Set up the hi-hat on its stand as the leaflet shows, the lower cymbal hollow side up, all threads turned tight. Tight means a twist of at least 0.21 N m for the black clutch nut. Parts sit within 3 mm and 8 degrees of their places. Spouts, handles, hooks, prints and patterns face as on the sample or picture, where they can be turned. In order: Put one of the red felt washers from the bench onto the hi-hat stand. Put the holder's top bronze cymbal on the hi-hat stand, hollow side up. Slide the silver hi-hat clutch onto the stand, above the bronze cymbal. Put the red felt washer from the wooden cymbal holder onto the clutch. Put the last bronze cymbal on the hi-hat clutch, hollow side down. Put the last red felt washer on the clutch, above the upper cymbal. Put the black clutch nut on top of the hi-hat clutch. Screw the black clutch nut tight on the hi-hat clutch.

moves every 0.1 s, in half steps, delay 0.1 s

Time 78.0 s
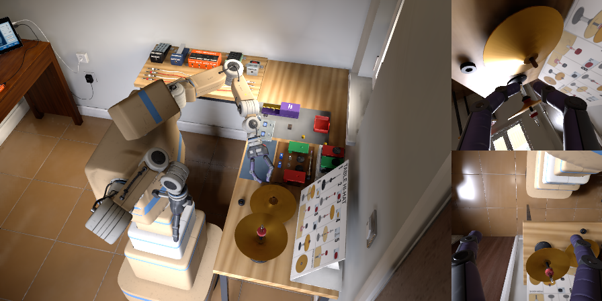C550 R459784414500600500525500597126t500426646i500574647e420719374 L534839494522563425596473505018t500517646i500483647e499779597

L502518532483454557500e485516519
L501518530481452558500
L500518529482452560500
L499518525482452560500
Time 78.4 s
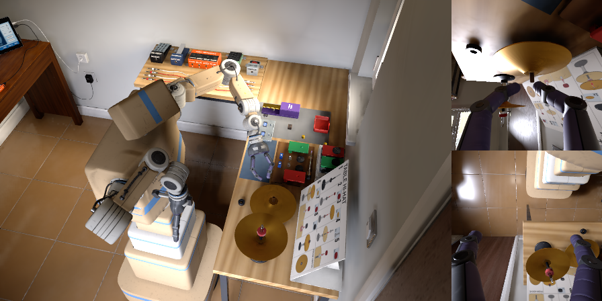C550 R459784414500600500525500597126t500426646i500574647e420719374 L534843501521562424591517539018t500517646i500483647e495782601

L501520524482452560500
L501520521484454559500
L501520520484454559500
L500518518484452559500
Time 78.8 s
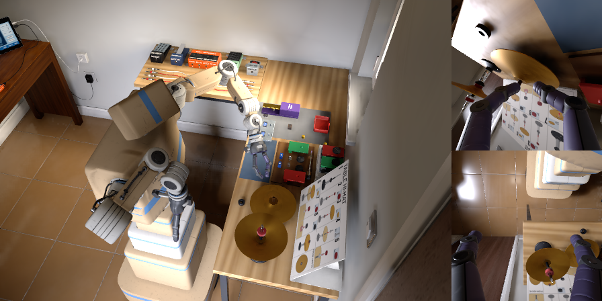C550 R459784414500600500525500597126t500426646i500574647e420719374 L535848505520562424562552559018t500517646i500483647e492786603

L500520518484452559500
L499518516483456557500
L498518514484458554500e496506502
L500512509488466544500
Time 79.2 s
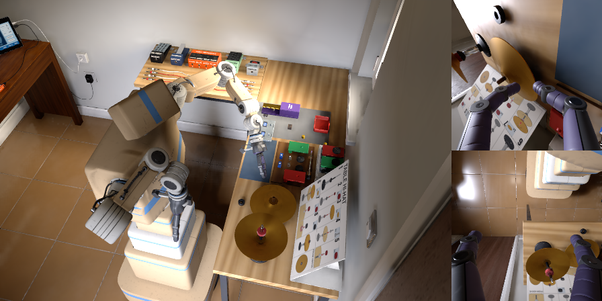C550 R459784414500600500525500597126t500426646i500574647e420719374 L535852509519561423512576564018t500517646i500483647e490788605

L499508507491474533500
L498504505495486518500
L498500501499494507500
hold
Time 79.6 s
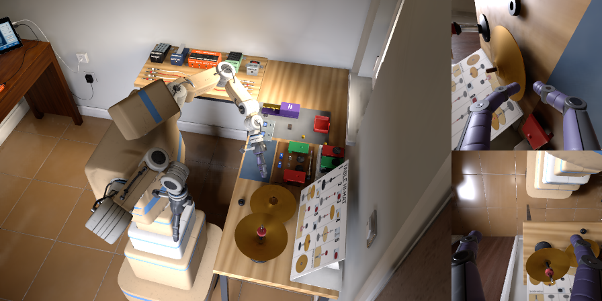C550 R459784414500600500525500597126t500426646i500574647e420719374 L535854510519561423486579559018t500517646i500483647e490789605

hold
hold
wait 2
L496496497
hold
